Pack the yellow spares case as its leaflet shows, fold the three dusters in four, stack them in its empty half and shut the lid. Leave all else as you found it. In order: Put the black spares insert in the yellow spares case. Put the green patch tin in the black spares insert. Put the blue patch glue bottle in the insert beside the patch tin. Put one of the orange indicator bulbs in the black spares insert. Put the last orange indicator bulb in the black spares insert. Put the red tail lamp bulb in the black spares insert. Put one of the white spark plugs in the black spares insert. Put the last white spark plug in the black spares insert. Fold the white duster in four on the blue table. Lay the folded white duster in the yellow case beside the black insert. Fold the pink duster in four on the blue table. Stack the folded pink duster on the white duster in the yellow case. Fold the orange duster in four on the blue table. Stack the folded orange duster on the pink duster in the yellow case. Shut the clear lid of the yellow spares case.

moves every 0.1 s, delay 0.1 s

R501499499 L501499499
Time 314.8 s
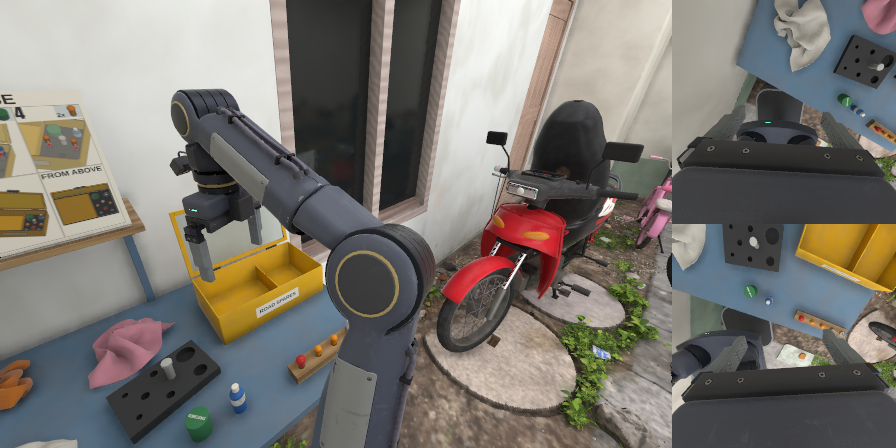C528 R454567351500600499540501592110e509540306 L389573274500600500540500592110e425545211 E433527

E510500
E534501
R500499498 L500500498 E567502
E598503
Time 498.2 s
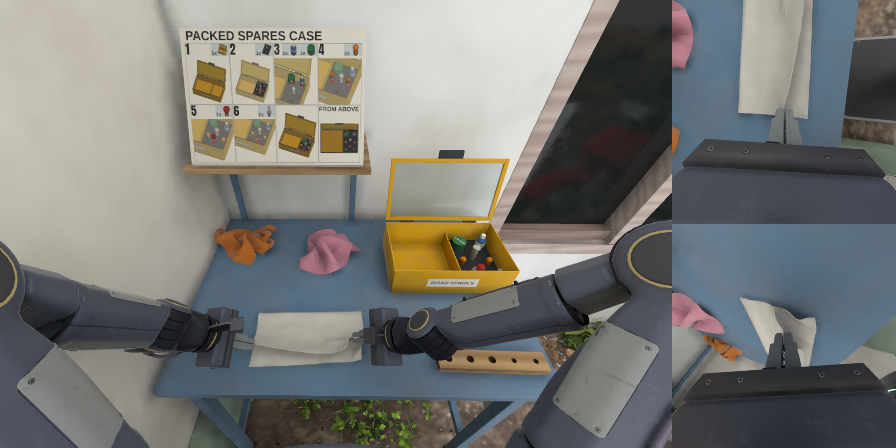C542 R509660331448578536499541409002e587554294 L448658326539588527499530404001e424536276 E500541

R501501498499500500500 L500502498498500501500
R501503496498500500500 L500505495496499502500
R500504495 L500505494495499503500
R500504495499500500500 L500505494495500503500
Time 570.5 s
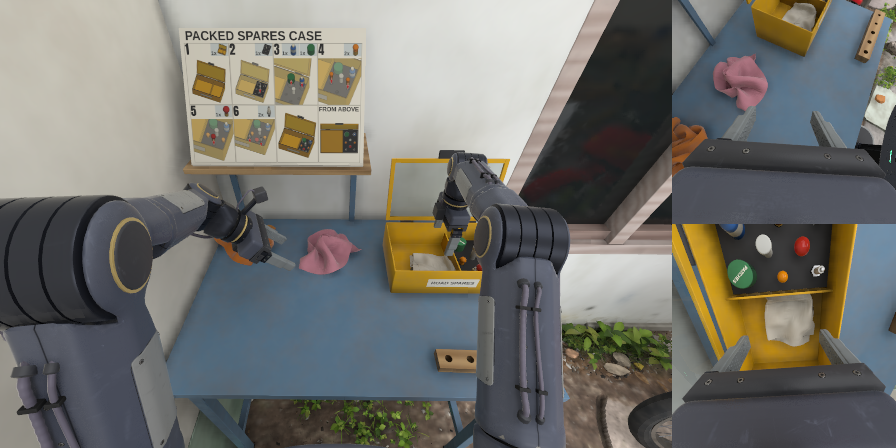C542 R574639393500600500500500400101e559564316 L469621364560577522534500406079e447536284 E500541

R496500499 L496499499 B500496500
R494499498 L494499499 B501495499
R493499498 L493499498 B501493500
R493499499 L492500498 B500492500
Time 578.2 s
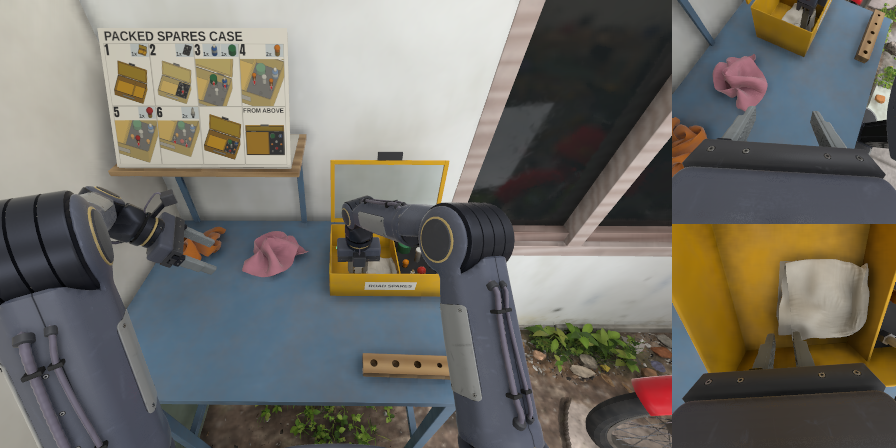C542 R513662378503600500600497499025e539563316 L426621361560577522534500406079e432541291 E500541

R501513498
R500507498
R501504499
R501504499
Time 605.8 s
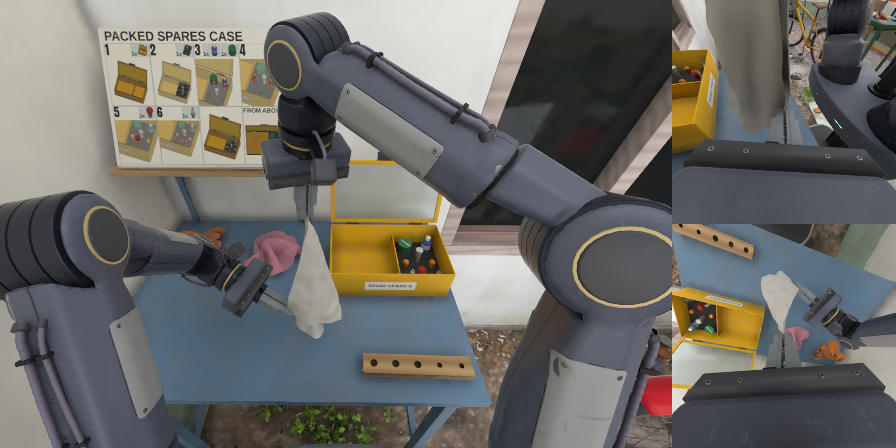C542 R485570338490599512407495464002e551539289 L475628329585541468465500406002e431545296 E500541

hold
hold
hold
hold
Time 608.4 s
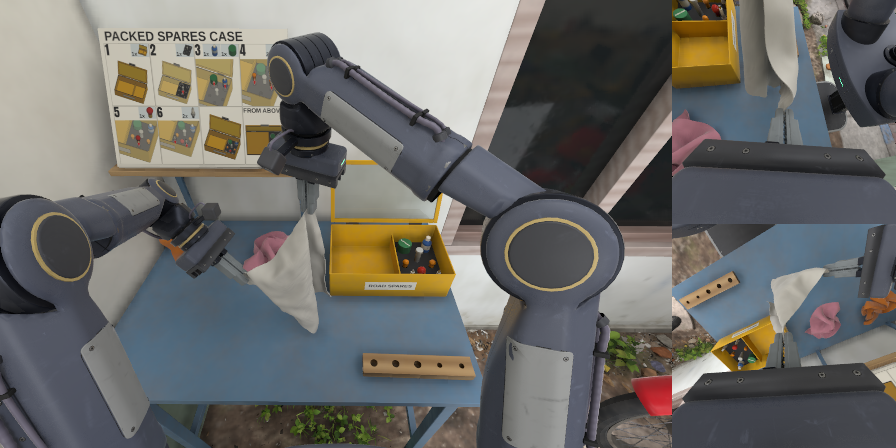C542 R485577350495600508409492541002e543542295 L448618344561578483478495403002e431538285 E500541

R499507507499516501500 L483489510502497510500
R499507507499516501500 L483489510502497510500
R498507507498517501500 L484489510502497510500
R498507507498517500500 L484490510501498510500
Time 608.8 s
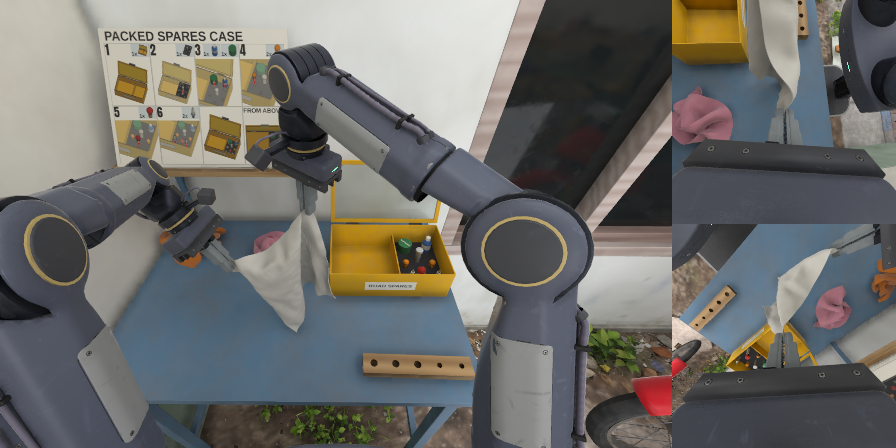C542 R484580353496600507423492563002e540544297 L440613349549586488483495402002e432538284 E500541

R498508507498517500500 L484489510501497510500
R497508507498516501500 L485488510502497510500
R496509507498516501500 L486487510502497510500
R496508507499517501500 L486488511502497510500
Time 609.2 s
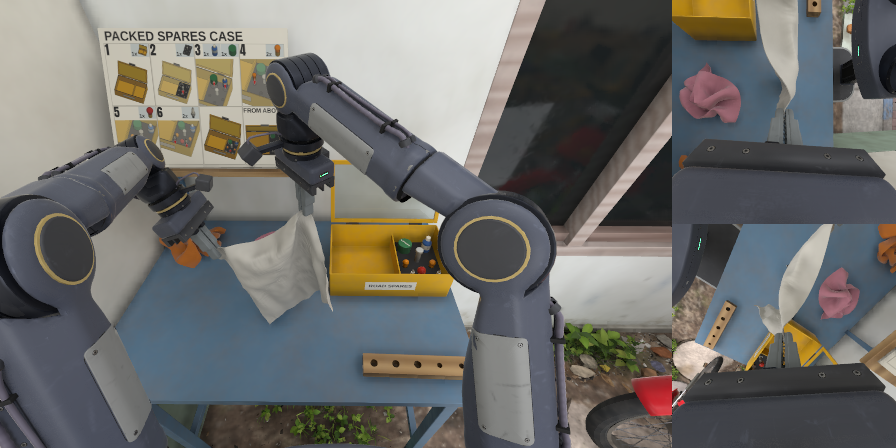C542 R482584357497600504441495581002e536547300 L433608354536593491488495401002e434538285 E500541

R496509507499517501500 L485488511502498510500
R496508506498516501500 L486488510502498510500
R496508506498516501500 L488488509502497509500e509502506
R496508506499515501500 L489488509502497509500
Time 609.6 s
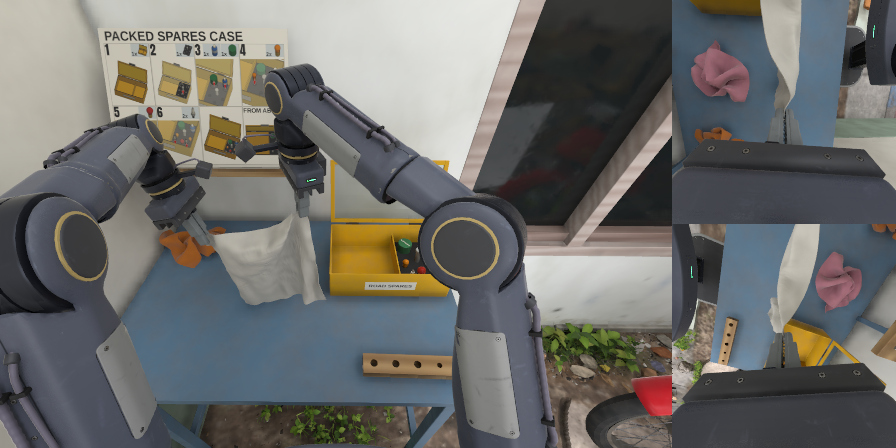C542 R480588360497600502464497593002e532550302 L426603359522597495492497400002e436538287 E500541

R495509505499514501500 L490488509502498509500
R495509505498515501500 L490488509502498509500
R495509506498515501500 L489488509501497509500
R495508506499514501500 L490488509501497508500
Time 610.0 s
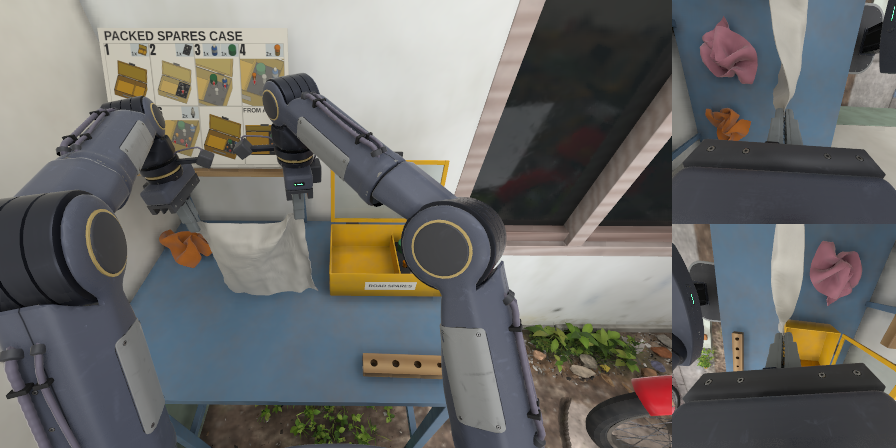C542 R478592363496600500486499599002e529553305 L421598363509600499496499400002e439539289 E500541

R496506504499511500500 L492491507501498506500
R498503502499507500500 L495494504501499504500
hold
R501500499 L501498499501500501500
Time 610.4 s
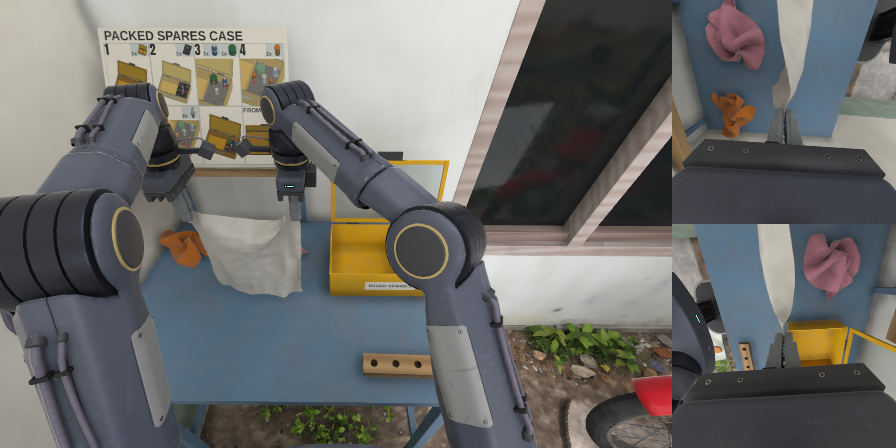C542 R476595365496600499500501600002e526555306 L418595366501600500499500400002e440540291 E500541

R501499499501501500500
R501499499
hold
hold
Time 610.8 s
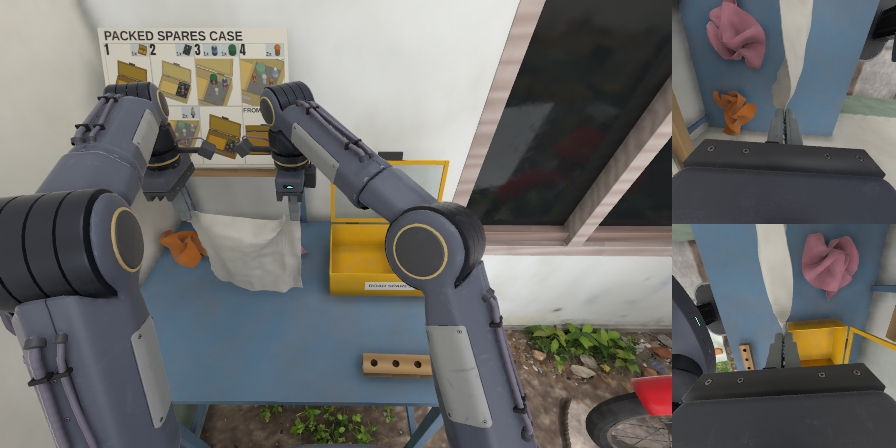C542 R476595366496600500501500600002e527555306 L418595366500600500499500400002e440540291 E500541

hold
hold
hold
hold
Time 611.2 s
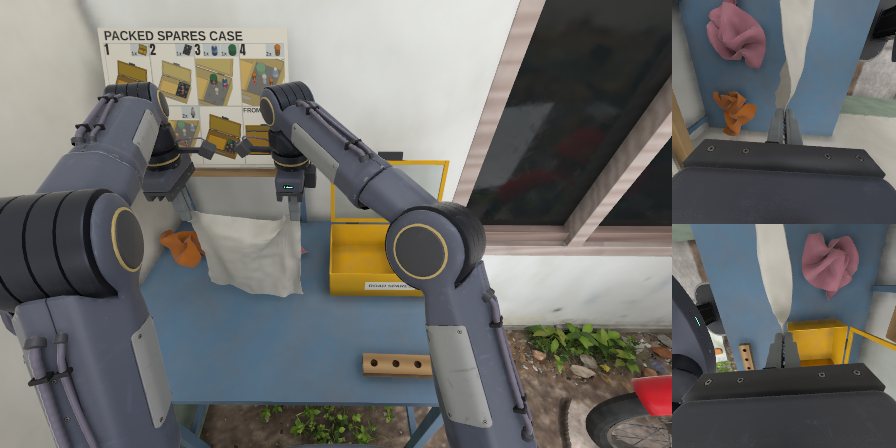C542 R476595366496600500501500600002e527555306 L418595366500600500499500400002e440540291 E500541

hold
hold
hold
hold
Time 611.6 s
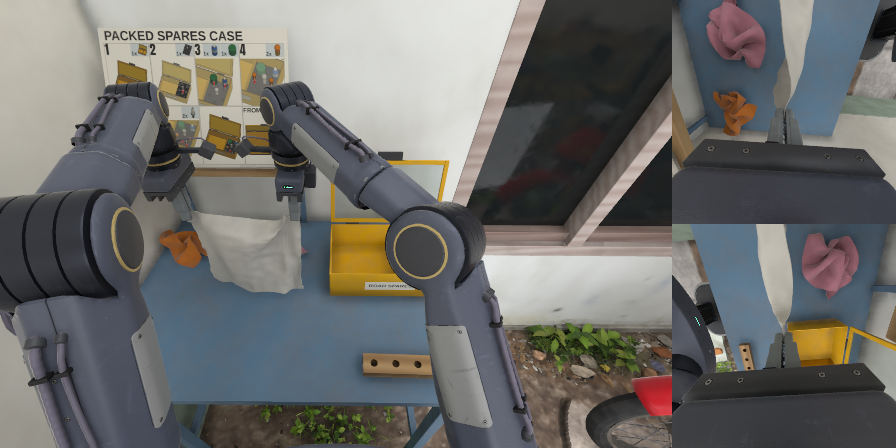C542 R476595366496600500501500600002e527555306 L418595366500600500499500400002e440540291 E500541

hold
hold
hold
hold
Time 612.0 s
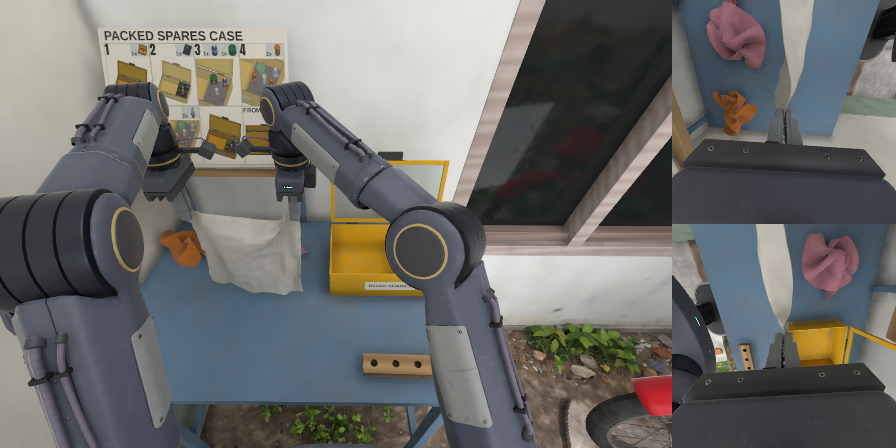C542 R476595366496600500501500600002e527555306 L418595366500600500499500400002e440540291 E500541

hold
hold
hold
hold
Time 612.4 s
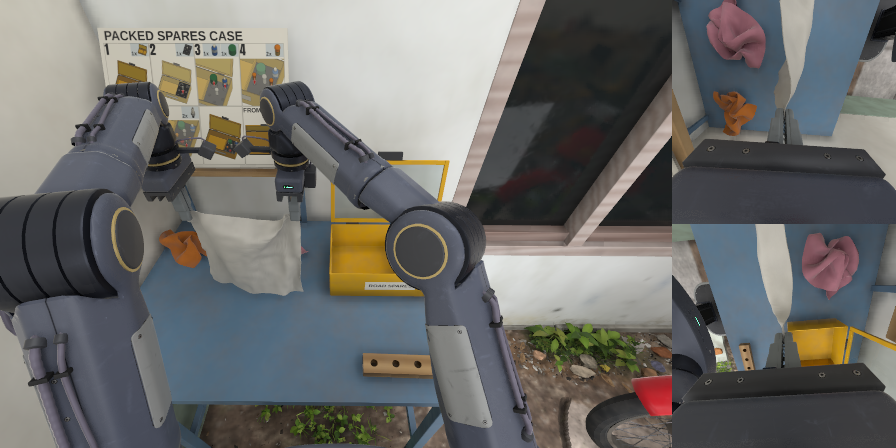C542 R476595366496600500501500600002e527555306 L418595366500600500499500400002e440540291 E500541

hold
hold
hold
hold
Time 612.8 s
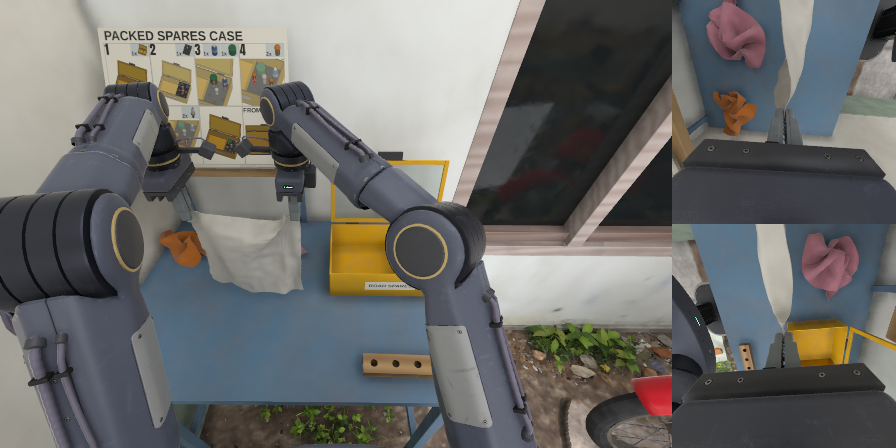C542 R476595366496600500501500600002e527555306 L418595366500600500499500400002e440540291 E500541

hold
hold
hold
hold
hold
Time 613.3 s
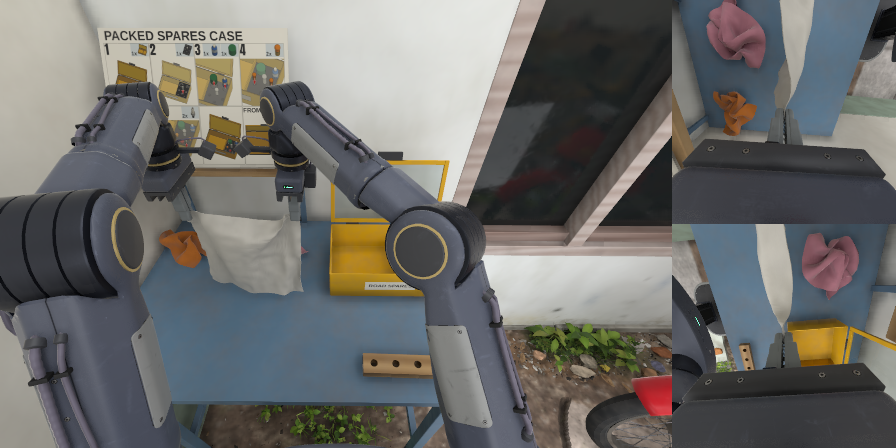C542 R476595366496600500501500600002e527555306 L418595366500600500499500400002e440540291 E500541

hold
hold
R504503496 L498503496500500499500
R506506494 L496506494500500497500
R507507493 L495507493500500497500
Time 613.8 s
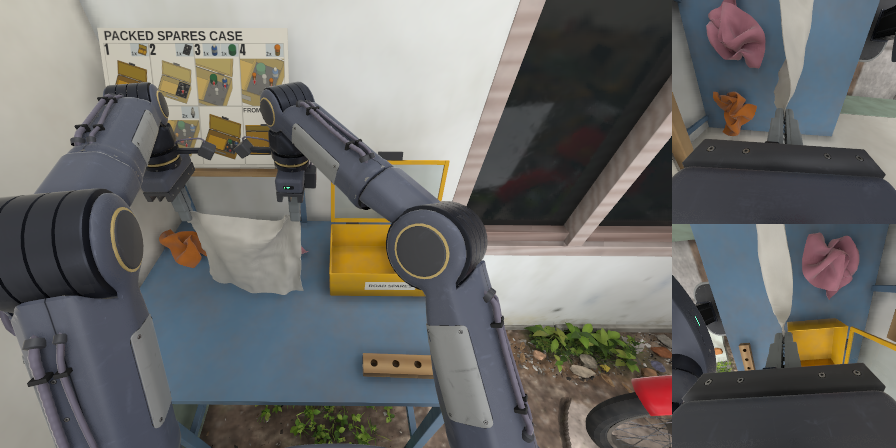C542 R477596365496600500501500600002e529553305 L417596365501600500499500400002e439539290 E500541

R506507493 L495507493500499497500
R504504495 L498504496
R502501498
hold
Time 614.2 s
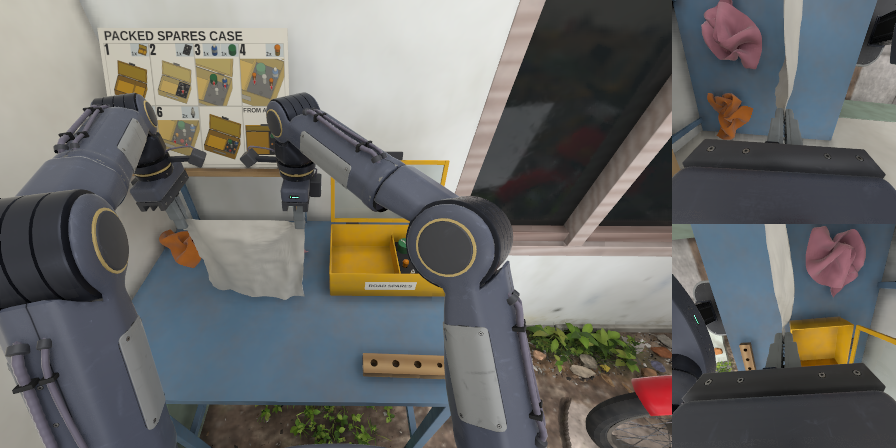C542 R478599363496600500501500600002e532551304 L416599364505600500499500400002e438539289 E500541

hold
L501499498
hold
hold
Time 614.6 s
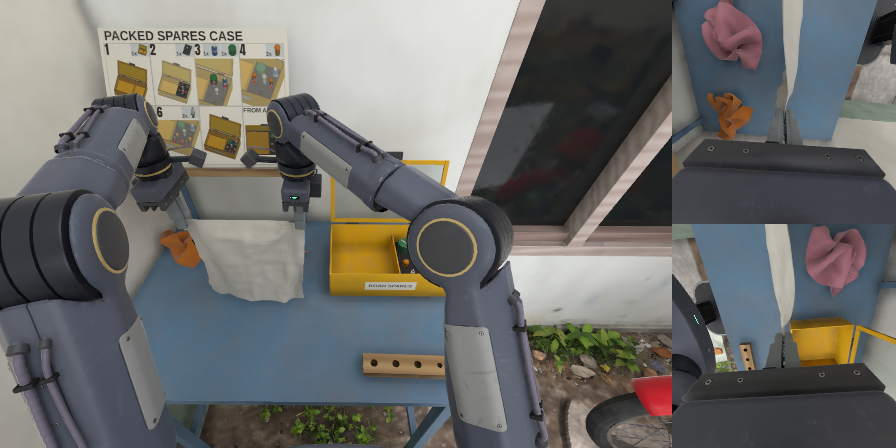C542 R478599363496600500501500600002e532551304 L416599364505600500499500400002e438539289 E500541

hold
hold
hold
hold
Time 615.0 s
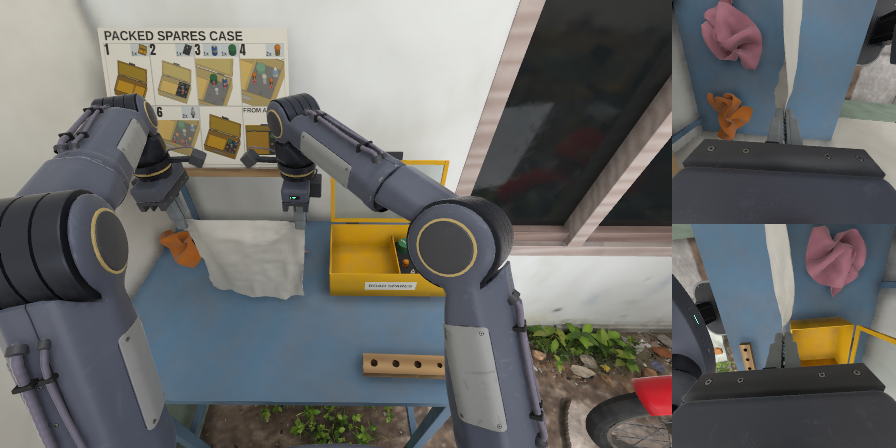C542 R478599363496600500501500600002e532551304 L416599364505600500499500400002e438539289 E500541

hold
hold
hold
hold
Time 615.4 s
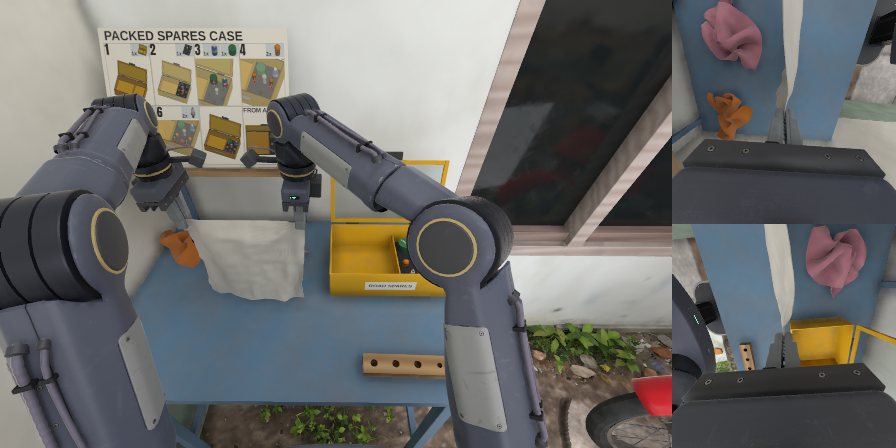C542 R478599363496600500501500600002e532551304 L416599364505600500499500400002e438539289 E500541

hold
hold
hold
hold
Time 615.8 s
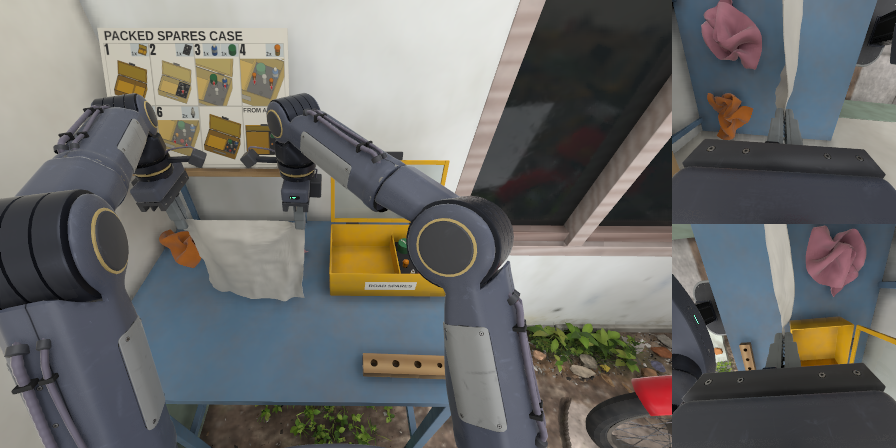C542 R478599363496600500501500600002e532551304 L416599364505600500499500400002e438539289 E500541

hold
hold
R501502495 L501502495
R501506490499500500500 L501506491
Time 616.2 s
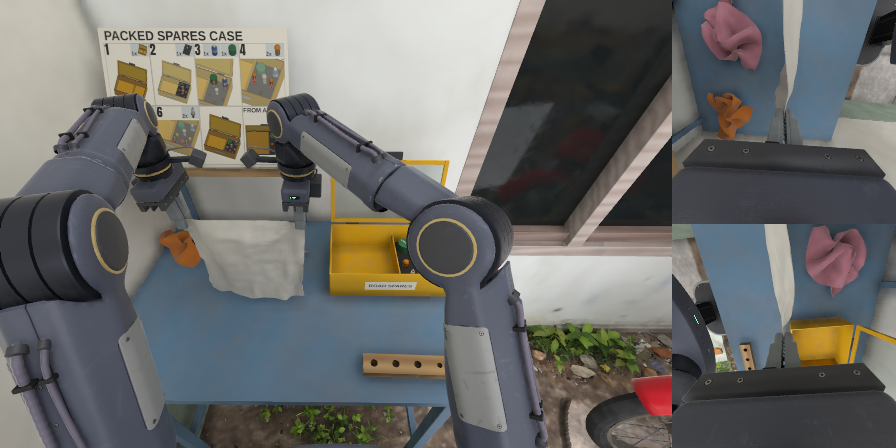C542 R478599363496600500501500600002e532551304 L416599364505600500499500400002e437539288 E500541

R501510485 L501509486500500500500
R501513482 L500512482
R501513481 L500513480499500500500
R501514480499500501500 L501514480
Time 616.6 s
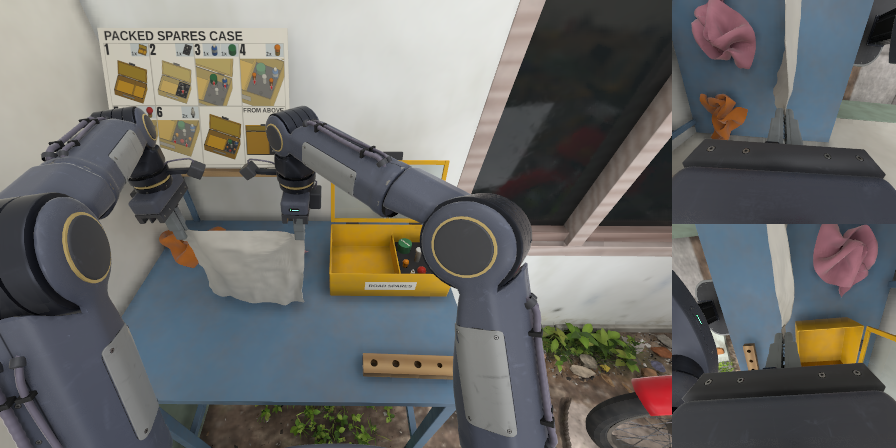C542 R478604357496600499501501600002e536547300 L415604357505600500499500400002e436536282 E500541

R501514480 L501514481
R501514481 L501514481e499495488
R501513481 L501514480499500500500
R501514480 L501514480
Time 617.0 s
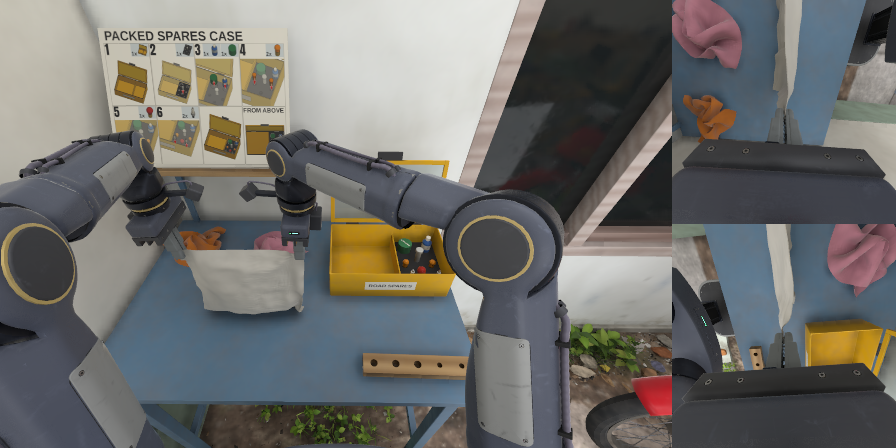C542 R478611349495600498501502600002e540544297 L415611349505600499499499400002e435534276 E500541

R501514480499500500500 L500513481
R501514481 L500513481
R501513481 L501514481499500500500
R501514481 L501514481
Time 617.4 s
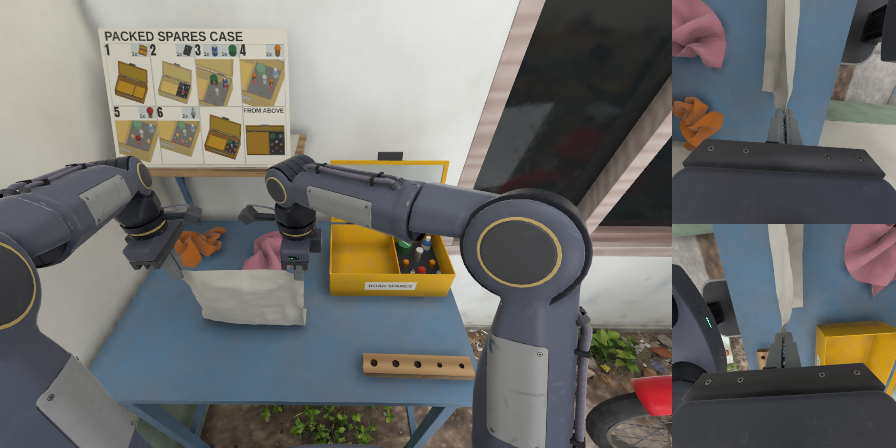C542 R478617340495600498501502600002e542542294 L415617341505600498499498400002e432533270 E500541

R501514481499500500500 L501513481
R501514481 L501513481
R501514480 L501514481
R501514480 L500514480499500500500
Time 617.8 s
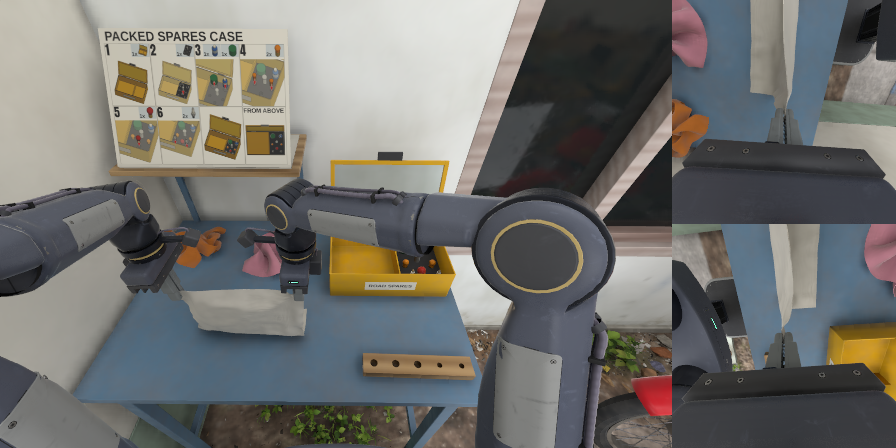C542 R478624332495600497501503600002e543541292 L415624333505600497499497400002e428532265 E500541

R501514481499500500500 L500514480
R501514481 L501514481
R501514481 L501514481499500501500
R501514481 L501513480
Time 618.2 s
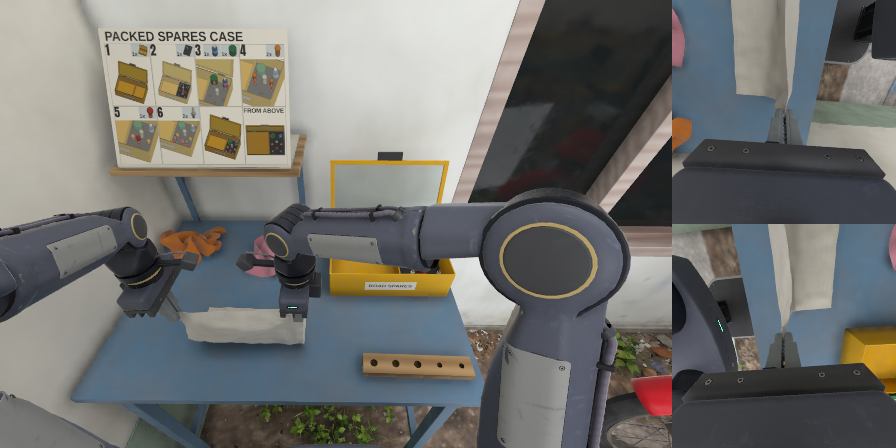C542 R478630324496600496501504600002e543540291 L415631325505600496499496400002e425532260 E500541

R501514481499500500500 L501514481
R501513481 L501514481
R501511485 L500510485499500500500
R501507490 L500506490
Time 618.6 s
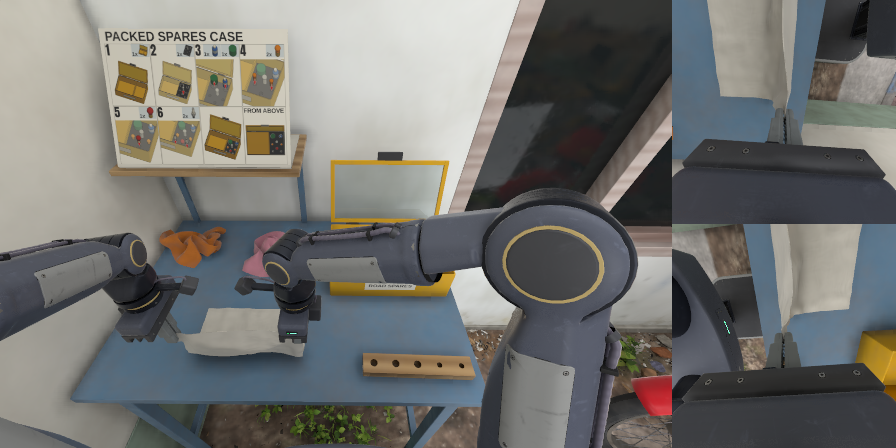C542 R478637317496600495501505600002e543539290 L415637318505600496499496400002e423533257 E500541

R501503495
L501500498
hold
hold
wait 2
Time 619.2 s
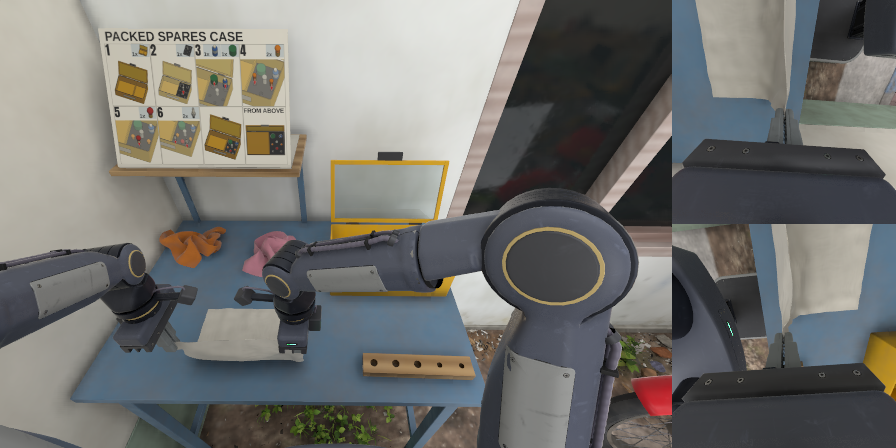C542 R478638315496600495501505600002e542539290 L415638316505600495499495400002e422533257 E500541

hold
R500501508497500500500 L500501508497500500500
R499503517494500500500 L499503517495500500500
R499505522493500501500 L499504522494500500500e526503544
R498505521494500501500 L498504521494499500500
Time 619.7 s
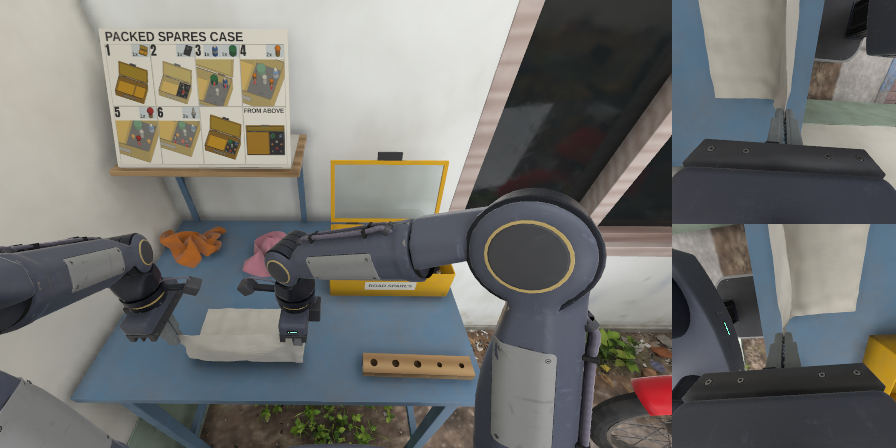C542 R478639321495599488501512599002e541543296 L414639322505599488499488401002e430533270 E500541

R499505518494500500500 L499504518494499500500
R499505516494500500500 L499505516494500500500
R499506516494500500500 L499506516494501500500
R499506515494500500500 L499506516494500500500
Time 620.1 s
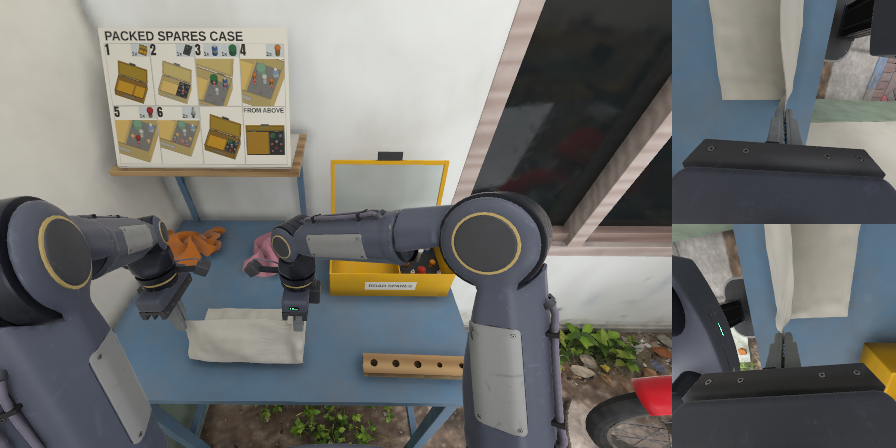C542 R477642329495598478500522598002e539549304 L414642330505598479499479402002e436537285 E500541

R499506515494500500500 L500506516493500500500
R499507516493500500500 L500507515493500500500
R500509515493500500500 L500509514494500500500
R500510512494500500500 L499510512494500500500
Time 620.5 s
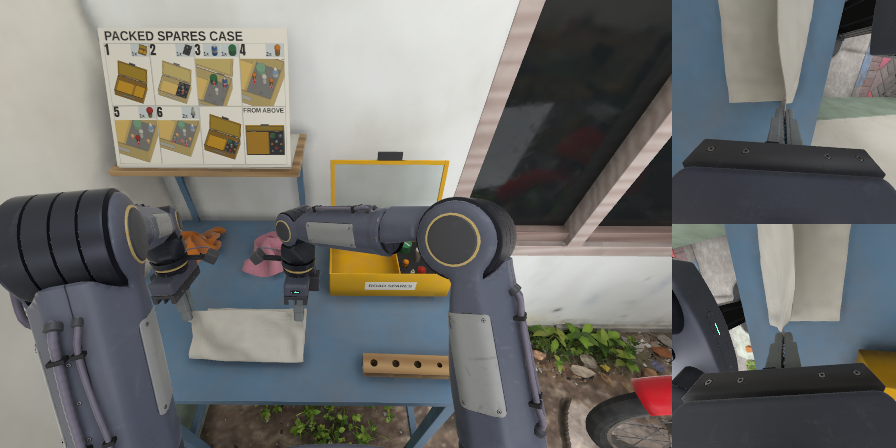C542 R476645336495595468500532595002e536557311 L413645337505595469499469405002e438544298 E500541

R499511511494501500500 L499511512494500501500
R499512512494501500500 L499511512494500501500
R499512512494500500500 L500511512494500500500
R499512512494500500500 L499511512494500500500
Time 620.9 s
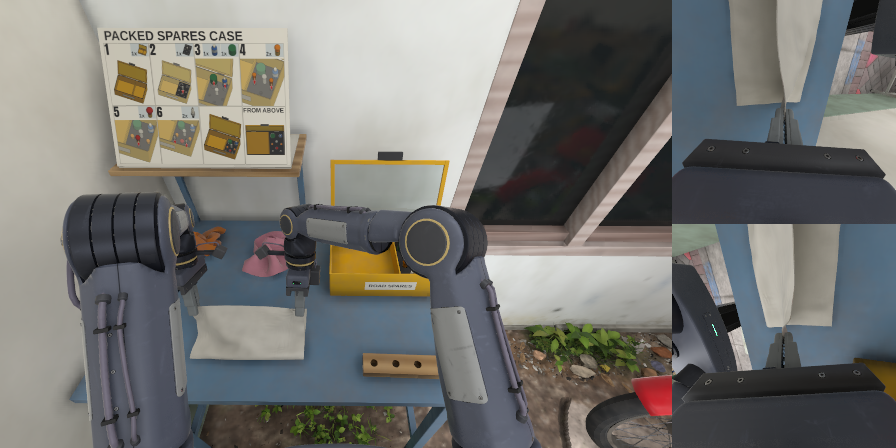C542 R476651342495591459501541591002e533566318 L413651343504591460499460408002e439553308 E500541

R500514512494500500500 L499514511494500500500
R500517511494500500500 L500517511494500500500
R500519510493500500500 L500519511493500500500e502531525
R500519510493500500500 L499519511493500500500
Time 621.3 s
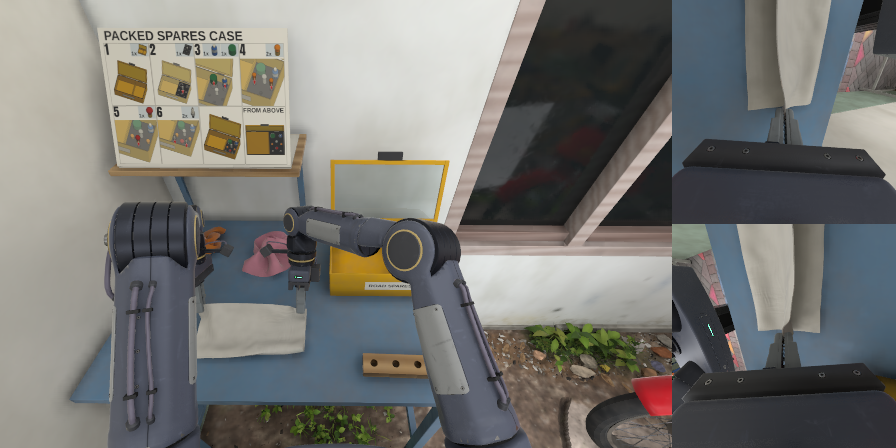C542 R475658347495587450501550587002e529579324 L412658349505587451499451413002e440565318 E500541

R500521509494500500500 L500520509494500500500
R500521507495500500500 L501520506495500500500
R501512503497500500500 L501512503497500500500
hold
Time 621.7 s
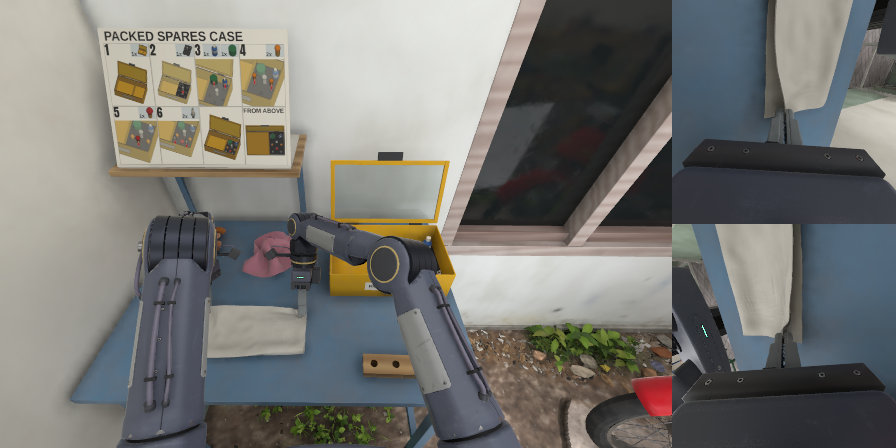C542 R475666351495582444501556583002e525590327 L412667352505583444499444417002e439576324 E500541

R501499499
hold
R501500499
hold
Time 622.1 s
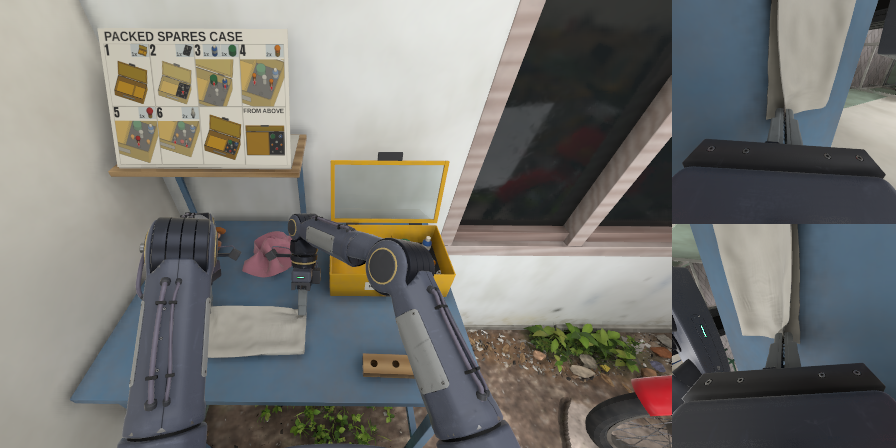C542 R475667351495583444501556583002e525590327 L412667352505583444499444417002e439576325 E500541

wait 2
R501498499500500500517 L501498499499500500517
R501497499
L500498499
hold
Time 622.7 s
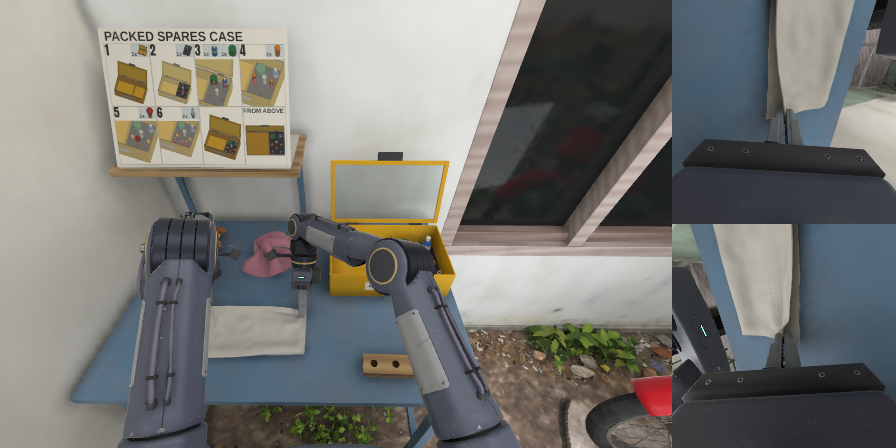C542 R475666351495583444501556583002e525590327 L412666352505582443499443418017e438576325 E500541

hold
R500499500 L501498500
R501495502 L501495502
R501491504 L501491505
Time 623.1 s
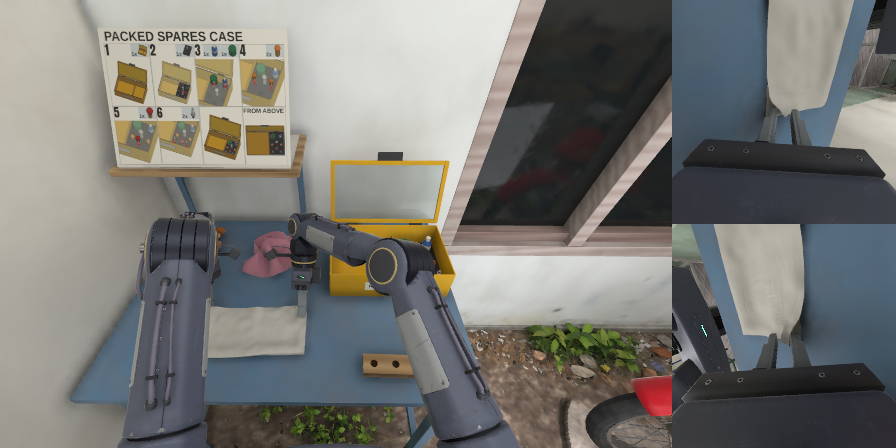C542 R475666351495582444501556583019e525590327 L412666352505582443499443418019e438576325 E500541

R501488506 L500488506
R502488506 L500488505
R501487504 L501487503
R501485502 L501484503
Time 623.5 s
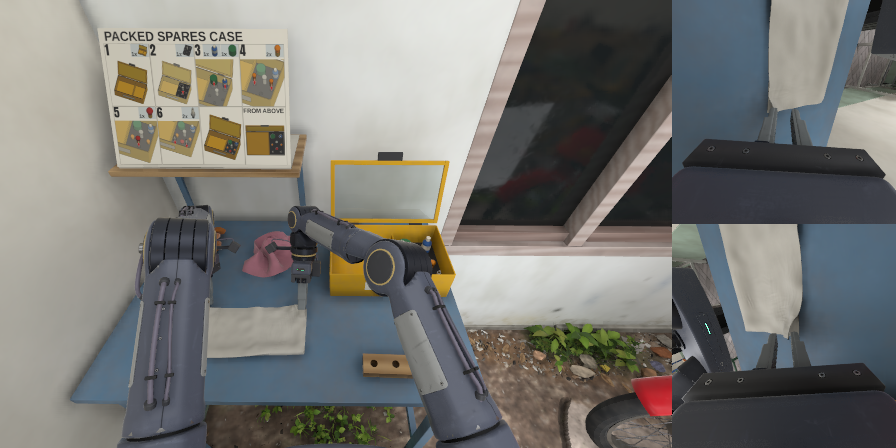C542 R476661354495582444501556583019e524591326 L412661355505582443499443418019e438576324 E500541

R501484501 L501483502
R501485501 L501485502
R501490501 L501491501
L501496499
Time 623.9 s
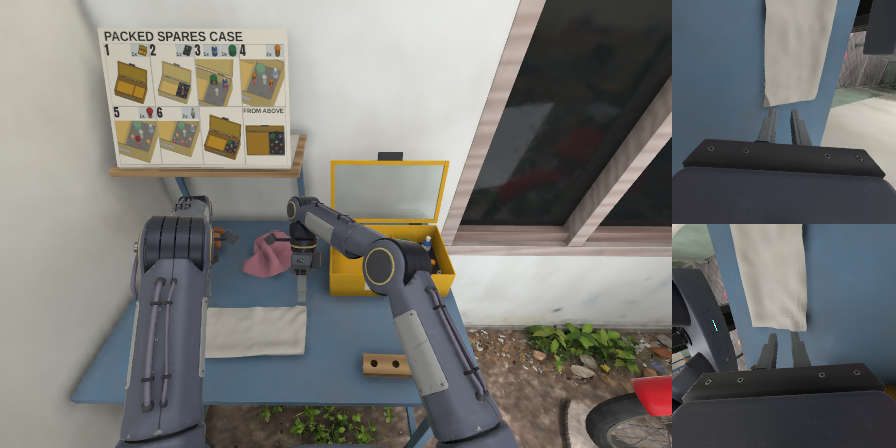C542 R475655355495583444501556583019e523589326 L412655356505582443499443418019e438574324 E500541

hold
hold
R501499496501504500500 L504499499501503500500
R501499493502508498503 L509498499502506499503
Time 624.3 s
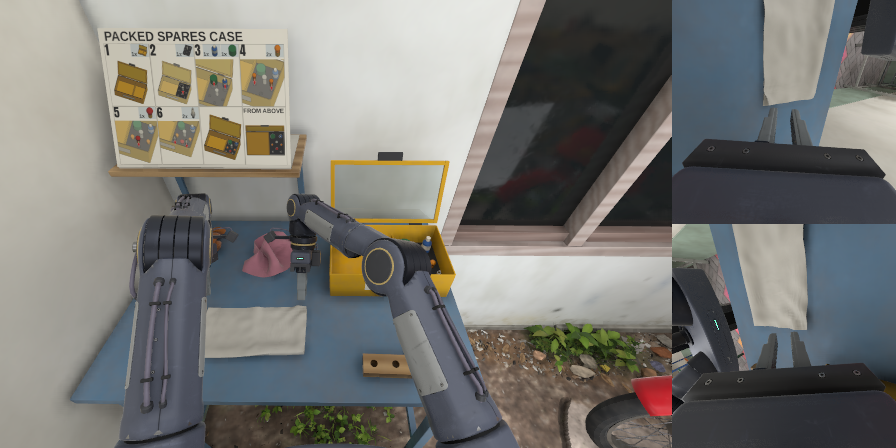C542 R475655355495583444501556583019e525588326 L412654356504582443498443418019e438573323 E500541

R502498490503512497500 L514497498503509498500e512493497
R502499487505515496500 L517498498503511497500
R503498487505516496500 L519498499504513496500
R502497487505516496500 L518497499504513496500
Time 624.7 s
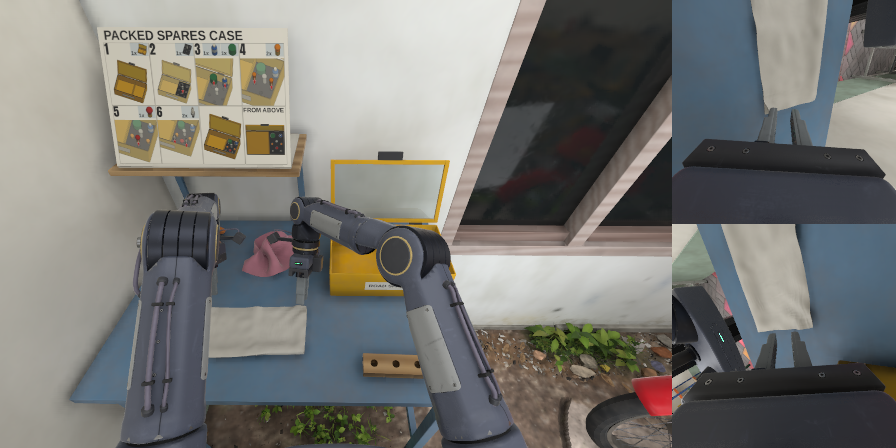C542 R476654351489586450521551584022e531576323 L418653356499585447484447417022e443568320 E500541

R502498487505516496500 L519497499503513496500
R502498487505516496503 L519497499503513496503
R502498487505517496500 L519498499504513496500
R502498487505517496500 L518498499504512497500
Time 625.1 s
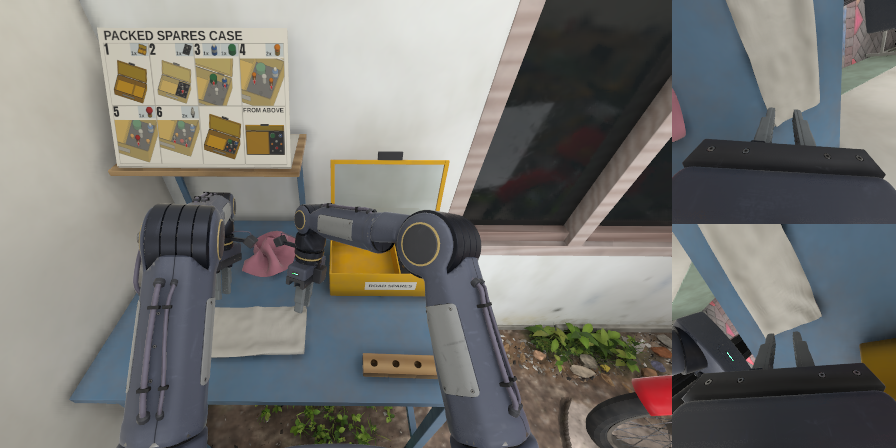C542 R476653346484590460544543579025e536565317 L426653356495587452464453419025e447563317 E500541

R502499487505516496500 L518497499503512497500
R502498487505516496500 L519497499503513496500
R503498488505516496500 L519497499504513496500
R502498487505516496504 L519498498503512496504e509492493
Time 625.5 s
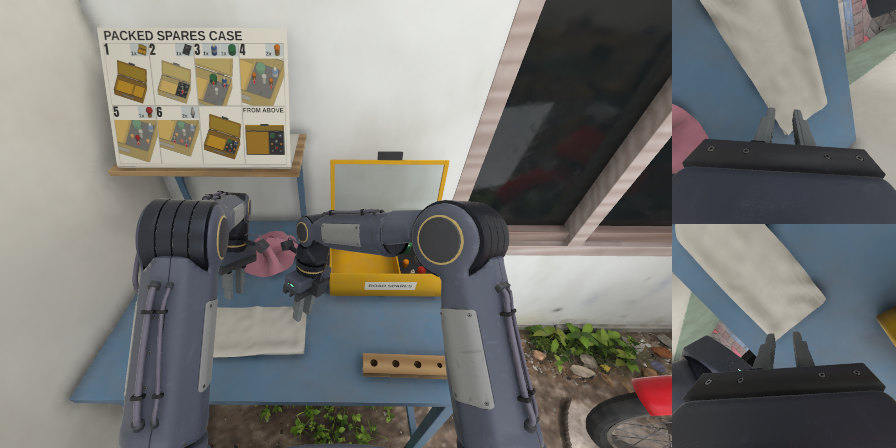C542 R477653340481594472565534568025e537556310 L434652356491590458446460426025e450558313 E500541

R502498487505516496500 L518498499503512496500
R503498487505517496505 L519498500504513496505
R503498487505516496500 L518497499504513497500
R502498488505516496500 L519498499503513497500
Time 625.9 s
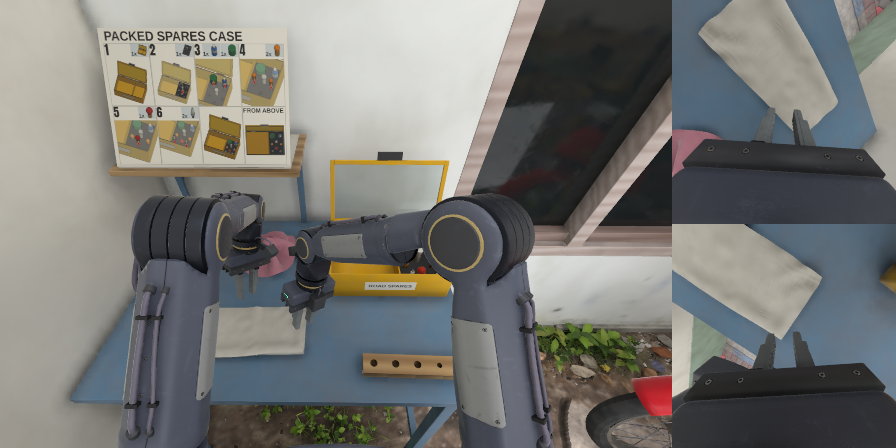C542 R478653335481597484583524551030e536548301 L442652356488593465430467436030e453554310 E500541

R501500491504513496500 L519501499503513496500
R499503493503510497500 L520503498504513496500
R498504494502509498500 L521504497504513496500
R498504494503509498500 L521505497504514496500
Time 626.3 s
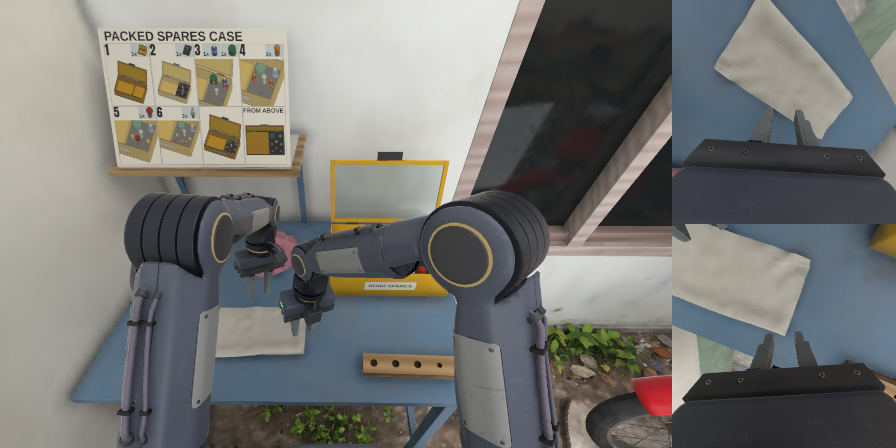C542 R478654332484598493592518535030e532545296 L450652356487595472418474450030e454552307 E500541

R498504494503509497503 L520505498504514496503
R498503494503509497500 L520504498504514495500e506497496
R498504494503510498500 L521504498504514495500e506497496
R499504494503510498500 L521505497503514496500
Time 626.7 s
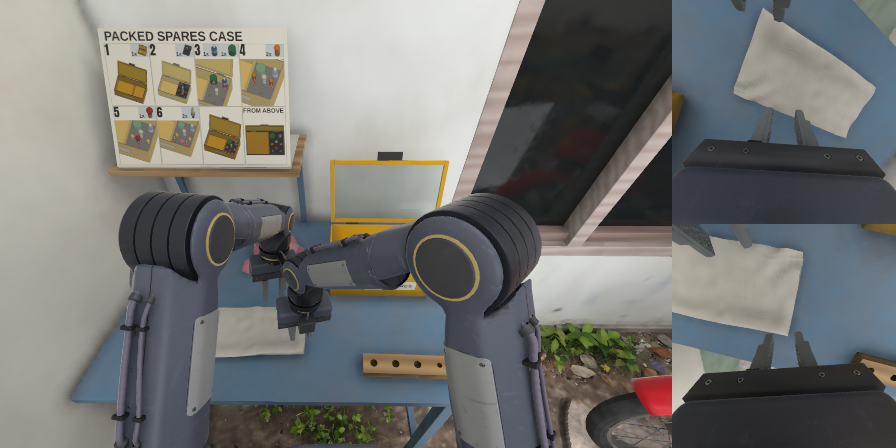C542 R477655330487599499597513522032e527543292 L459655355489597480407483468033e456550305 E500541

R499504494502509497500 L521505497503514496500
R498504495503509497500 L521505497504514496500
R498503495503509498500 L520504498504513496500
R498503494503509498500 L520504498504513496500
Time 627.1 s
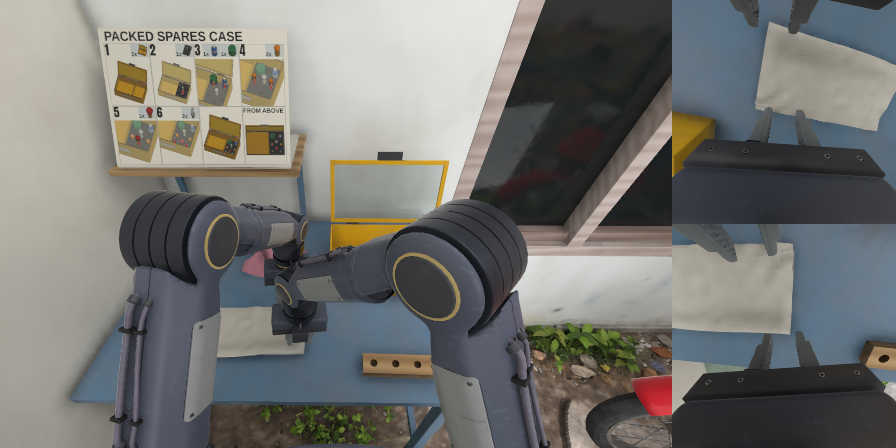C542 R476658328492600505599508509033e521543287 L468657354491599487401490488033e457549304 E500541

R499503495502507498500 L516502498503510497500
R499502496501504499500 L510501498502507498500
R500500498501502500500 L505500499
hold
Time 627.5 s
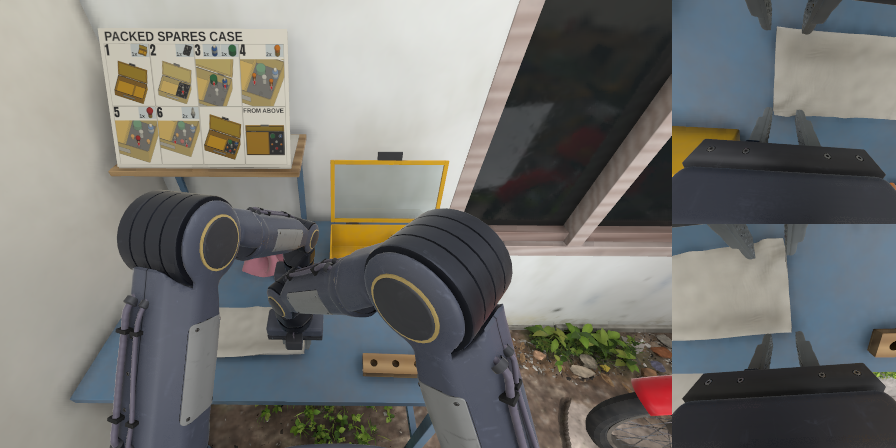C542 R475659326494600508600506500033e518543285 L474659354494599492400494501033e457549303 E500541

hold
hold
R500507501 L501507500
R500514502 L502515501
